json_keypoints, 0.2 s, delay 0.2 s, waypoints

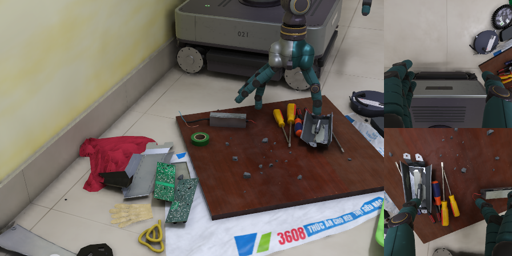R 268 -591 118, 2 -10 -99, -99 -17 0, 171, tips 0 -101 239, 37 164 206, 0 99 240, -37 164 206. L 449 -46 338, 0 0 -100, 0 -100 0, 202, tips 0 120 232, 37 -117 234, 0 -117 234, -37 -117 234. Camera 573 -2116 963, -34 78 -52, 92 39 -3
{"right": {"points": [265.4, -579.2, 237.8, 362.1, -575.3, 118.6, 173.4, -607.5, 118.2], "thumb": [0.0, -100.8, 238.6], "index": [36.8, 164.1, 206.4], "middle": [0.0, 99.0, 239.6], "ring": [-36.8, 164.1, 206.4]}, "left": {"points": [449.3, -46.1, 458.2, 448.9, -156.7, 337.9, 449.2, 65.0, 338.4], "thumb": [0.0, 119.6, 231.8], "index": [36.8, -116.9, 234.5], "middle": [0.0, -116.9, 234.5], "ring": [-36.8, -116.9, 234.5]}}

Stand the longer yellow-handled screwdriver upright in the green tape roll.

{"right": {"points": [266.5, -579.7, 237.8, 351.9, -577.1, 118.1, 184.3, -605.4, 118.7], "thumb": [0.0, -89.3, 241.6], "index": [36.9, 162.9, 207.3], "middle": [0.0, 86.0, 242.1], "ring": [-36.9, 162.9, 207.3]}, "left": {"points": [449.1, -45.9, 458.0, 448.8, -156.6, 337.9, 449.0, 65.1, 338.2]}}
